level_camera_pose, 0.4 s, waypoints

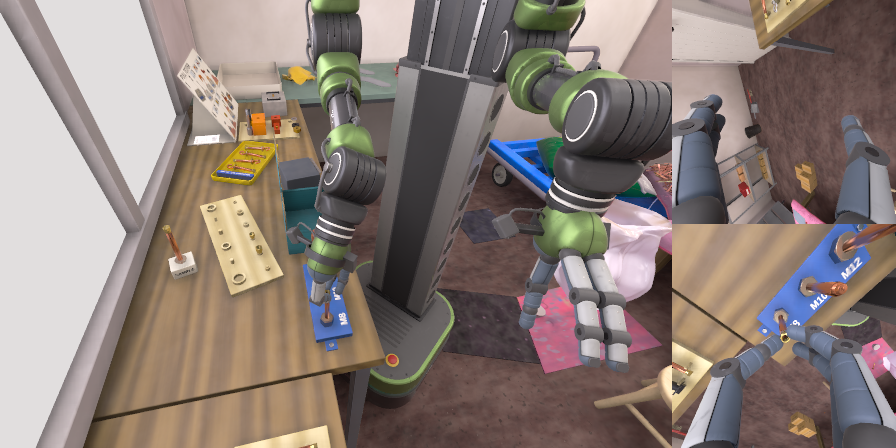R -6 483 361, -1 100 9, 49 -7 87, 6, tips 0 -9 145, 12 11 145, -12 16 146. L 261 329 194, -13 71 -70, 13 71 69, 126, tips 0 75 145, 12 -74 147, -12 -74 147. Base. Camera 601, 1 65 76, 100 -1 0
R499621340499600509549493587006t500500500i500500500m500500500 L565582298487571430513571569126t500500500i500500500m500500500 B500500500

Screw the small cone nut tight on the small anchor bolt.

R497621340506600505598493516000t500506498i500494498
